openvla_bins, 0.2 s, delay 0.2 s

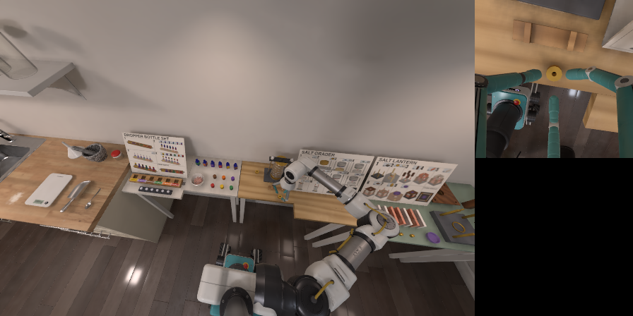R 280 230 1006, 1 57 82, 89 37 -26, 40, tips 0 -26 199, 23 13 199, -23 13 199. Base. Camera 1876, -1 -57 -82

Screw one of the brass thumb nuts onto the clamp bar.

129 132 133 128 128 128 58 128 128 128 128 128 128 128 128 128 128 128 128
